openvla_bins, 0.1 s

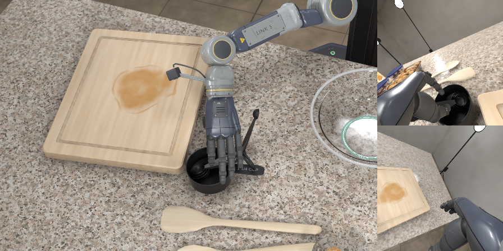R -79 -511 1548, 11 59 80, -93 35 -13, 96, tips 15 -12 123, 21 106 124, 4 106 125, -13 107 122, -28 104 102. L 56 67 1439, -1 79 62, -7 -62 78, 60, tips 20 -28 125, 21 -67 126, 4 -139 114, -15 -134 108, -36 -120 89. Camera 1264, -11 -60 -80

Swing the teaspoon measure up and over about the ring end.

128 128 128 128 128 128 255 128 128 128 128 128 128 128 128 128 128 128 128 128 128 128 128 131 131 128 128 128 158 128 128 128 128 128 128 128 128 128 128 128 128 128 128 128
